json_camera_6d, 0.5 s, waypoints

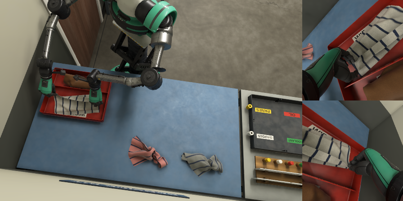R -599 -44 1262, -6 29 95, -22 93 -30, 0, tips 14 46 124, 23 51 126, 4 47 125, -13 47 122, -28 49 109. L -348 -17 1292, -4 8 100, 14 -99 8, 29, tips 15 -27 123, 21 -70 125, 4 -71 125, -13 -68 121, -28 -71 109. Base. Camera 2083, 7 -36 -93
{"right": {"position": [-0.599, -0.044, 1.262], "rotation": [0.975, 0.223, -0.009, -0.215, 0.930, -0.299], "gripper": 0.000, "thumb": [0.014, 0.046, 0.124], "index": [0.023, 0.051, 0.126], "middle": [0.004, 0.047, 0.125], "ring": [-0.013, 0.047, 0.122], "little": [-0.028, 0.049, 0.109]}, "left": {"position": [-0.348, -0.017, 1.292], "rotation": [-0.990, -0.140, -0.027, 0.137, -0.987, 0.080], "gripper": 0.029, "thumb": [0.015, -0.027, 0.123], "index": [0.021, -0.070, 0.125], "middle": [0.004, -0.071, 0.125], "ring": [-0.013, -0.068, 0.121], "little": [-0.028, -0.071, 0.109]}, "base": [0.000, 0.000, 0.000]}

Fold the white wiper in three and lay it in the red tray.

{"right": {"position": [-0.599, -0.044, 1.262], "rotation": [0.975, 0.223, -0.009, -0.216, 0.930, -0.299], "gripper": 0.000, "thumb": [0.017, 0.066, 0.116], "index": [0.020, 0.037, 0.120], "middle": [0.005, 0.041, 0.122], "ring": [-0.013, 0.048, 0.122], "little": [-0.027, 0.049, 0.109]}, "left": {"position": [-0.351, -0.012, 1.293], "rotation": [-0.996, -0.078, -0.051, 0.074, -0.994, 0.078], "gripper": 0.031, "thumb": [0.015, -0.024, 0.125], "index": [0.021, -0.070, 0.126], "middle": [0.004, -0.069, 0.125], "ring": [-0.013, -0.070, 0.121], "little": [-0.028, -0.071, 0.109]}, "base": [0.000, 0.000, 0.000]}
